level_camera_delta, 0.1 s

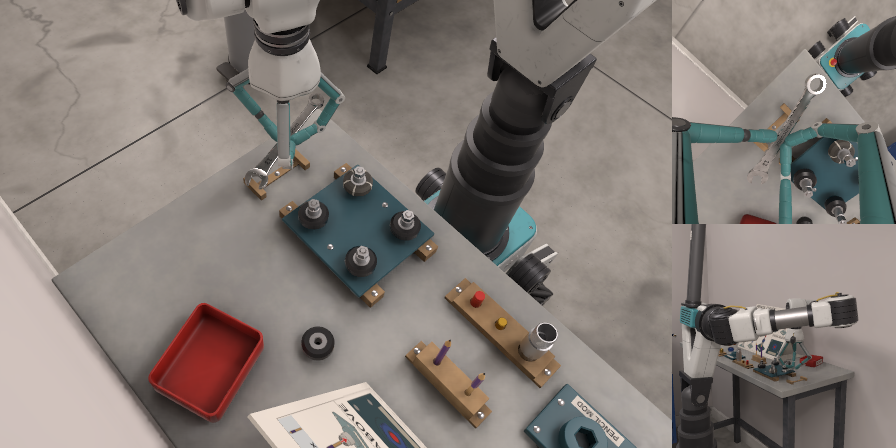R -27 664 510, 3 100 -1, 85 -3 -52, 8, tips 0 -17 167, 6 5 166, -4 5 166. Camera 705, 5 86 52, 100 -6 0

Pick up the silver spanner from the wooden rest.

R541487523502476503492t500507497i496496498m503495497
